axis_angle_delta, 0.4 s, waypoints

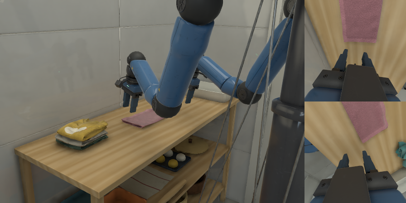R 577 -137 97, 20 8 -98, 98 6 21, 45. L 587 167 96, 18 6 -98, -97 -14 -19, 46. Base. Camera -526 711 526, 82 -49 -31, -51 -86 2

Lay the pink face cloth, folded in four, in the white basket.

right position: 1.0 2.3 -0.1; rotation: 0.32 0.04 -0.95 13.6; gripper: 4.8
left position: 2.4 -2.3 0.0; rotation: 0.14 0.15 -0.98 13.4
base: 0.0 0.0 0.0
